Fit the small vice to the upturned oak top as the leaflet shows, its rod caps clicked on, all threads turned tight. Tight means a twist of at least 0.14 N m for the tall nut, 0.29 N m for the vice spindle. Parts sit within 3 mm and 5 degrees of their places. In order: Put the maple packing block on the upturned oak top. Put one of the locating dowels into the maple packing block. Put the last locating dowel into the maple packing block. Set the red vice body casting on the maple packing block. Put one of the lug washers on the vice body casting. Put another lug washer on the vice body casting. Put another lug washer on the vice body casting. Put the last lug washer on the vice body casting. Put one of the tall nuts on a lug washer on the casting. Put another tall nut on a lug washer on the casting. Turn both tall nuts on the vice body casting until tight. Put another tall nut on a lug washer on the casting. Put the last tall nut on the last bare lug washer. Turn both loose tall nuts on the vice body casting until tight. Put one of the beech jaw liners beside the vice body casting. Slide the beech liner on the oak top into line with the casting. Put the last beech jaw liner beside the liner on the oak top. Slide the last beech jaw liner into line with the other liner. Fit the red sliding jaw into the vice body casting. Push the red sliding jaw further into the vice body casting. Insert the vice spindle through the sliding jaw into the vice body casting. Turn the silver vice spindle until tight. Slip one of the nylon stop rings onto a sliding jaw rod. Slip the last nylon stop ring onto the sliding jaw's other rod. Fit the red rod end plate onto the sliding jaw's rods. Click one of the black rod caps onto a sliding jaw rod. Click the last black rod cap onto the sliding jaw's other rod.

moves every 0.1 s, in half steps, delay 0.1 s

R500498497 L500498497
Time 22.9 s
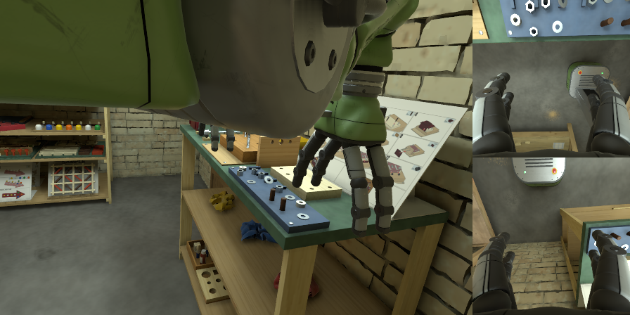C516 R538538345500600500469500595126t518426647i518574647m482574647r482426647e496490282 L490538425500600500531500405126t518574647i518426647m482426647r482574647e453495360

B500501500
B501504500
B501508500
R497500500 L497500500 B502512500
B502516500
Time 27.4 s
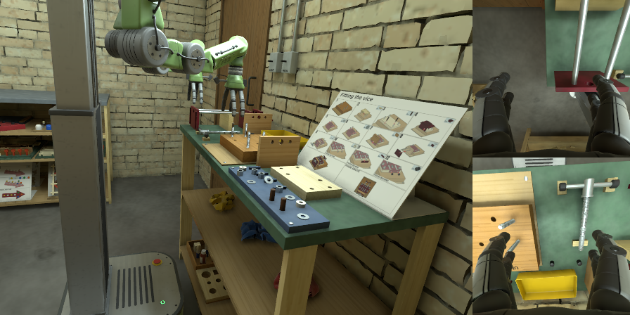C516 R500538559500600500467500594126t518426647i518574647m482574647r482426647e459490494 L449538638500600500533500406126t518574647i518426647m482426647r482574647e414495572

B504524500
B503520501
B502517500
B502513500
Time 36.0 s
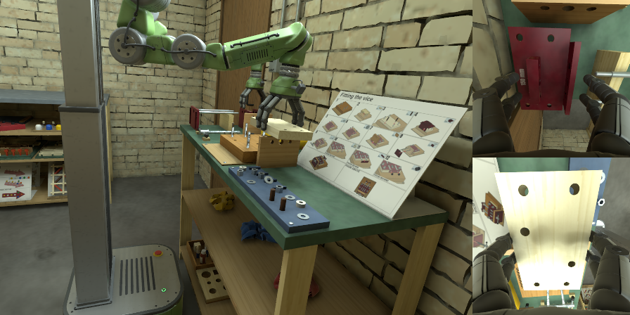C516 R535535476493600499407493464108t518437647i518561647m482561647r482437647e463487475 L528540639500600500406500465102t518559647i518441647m482441647r482558646e460486601

R456502607498500503500
R454500605500500500500
R451498603501500498500
R448496596501500496500
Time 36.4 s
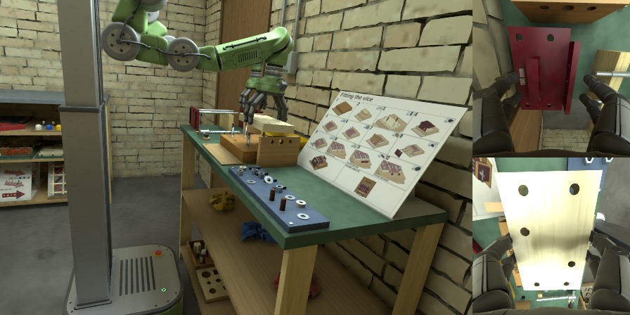C516 R526535498494600498407493464108t518437647i518561647m482561647r482437647e457490480 L528540639500600500406500465102t518559647i518441647m482441647r482558646e460486601

R448496586502500494500
R452502571503500492500
R461508553505500494500
R473514532
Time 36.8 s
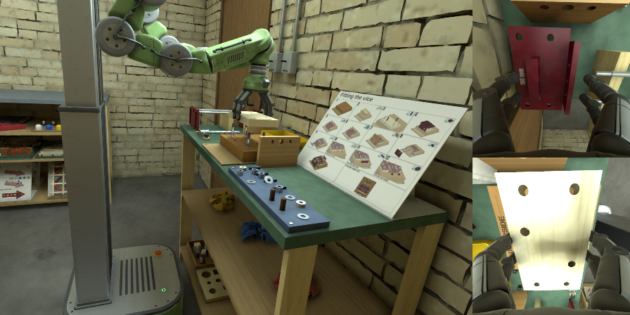C516 R517536514499600499407499464108t518437647i518561647m482561647r482437647e450494482 L528540639500600500406500465102t518559647i518441647m482441647r482558646e460486601

R485518516503500500500
R495512506
hold
hold
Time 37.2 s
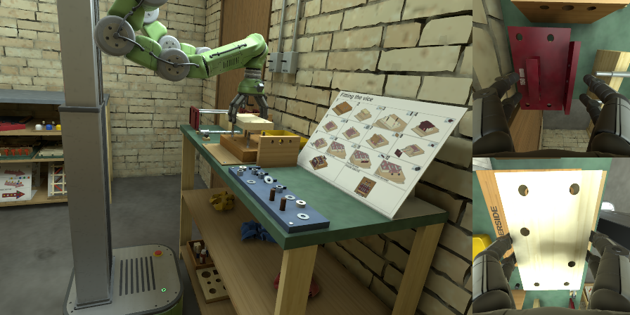C516 R515539516499600499407499464108t518437647i518561647m482561647r482437647e449496482 L528540639500600500406500465102t518559647i518441647m482441647r482558646e460486601

R497496498
hold
hold
hold
hold
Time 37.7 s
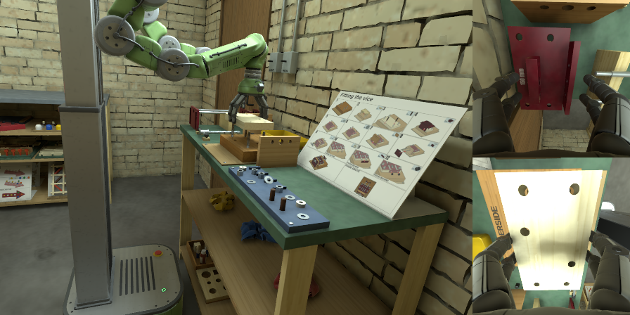C516 R515539516499600500407499464108t518437647i518561647m482561647r482437647e449496482 L528540639500600500406500465102t518559647i518441647m482441647r482558646e460486601

R500498497
hold
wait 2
R498504496501502498500
R498510496500502497500
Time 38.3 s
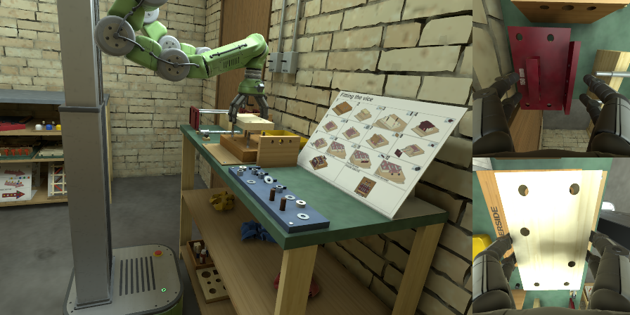C516 R515540516499600500407500464108t518437647i518561647m482561647r482437647e449497482 L528540639500600500406500465102t518559647i518441647m482441647r482558646e460486601

R498508496
hold
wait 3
R497498500
R497500500
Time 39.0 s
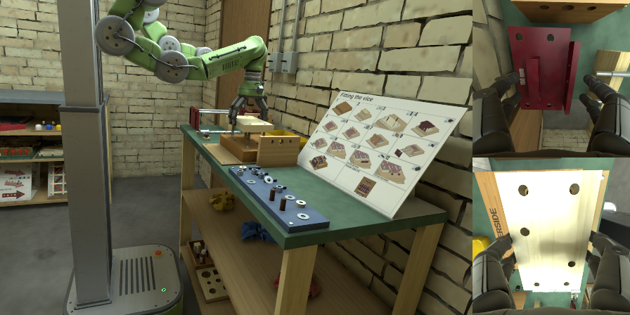C516 R516541516500600499406500465108t518437647i518561647m482561647r482437647e448498482 L528540639500600500406500465102t518559647i518441647m482441647r482558646e460486601

R498504499
R497510498502500501500
R497516498
R498520499
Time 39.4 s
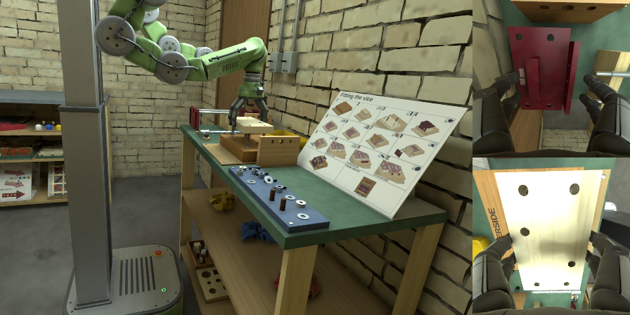C516 R515543516500600500406500465108t518437647i518561647m482561647r482437647e448499482 L528540639500600500406500465102t518559647i518441647m482441647r482558646e460486601

R498526499
R498532499
R498536499
R498536499
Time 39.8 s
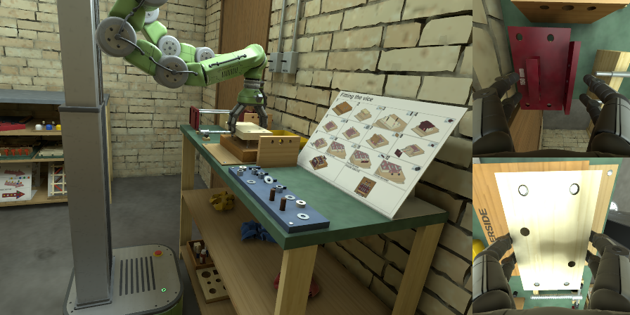C516 R515549516499600500406499465108t518437647i518561647m482561647r482437647e448502482 L528540639500600500406500465102t518559647i518441647m482441647r482558646e460486601

R497530498
R497522498
R498510499
hold
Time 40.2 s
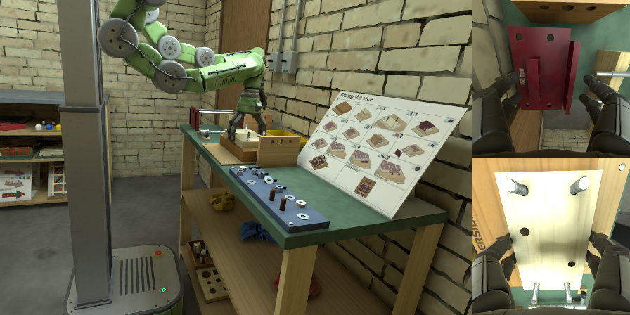C516 R515556516499600500406499465108t518437647i518561647m482561647r482437647e447506481 L528540639500600500406500465102t518559647i518441647m482441647r482558646e460486601

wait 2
R498502499t500514502i500477502m500477502r500523502
Rt500499500i500500501m500500501r500500501
Ri500501500m500501500r500499500
Rt500498500i500501500m500501500r500498500
Rt500498500i500501500m500501500r500499500
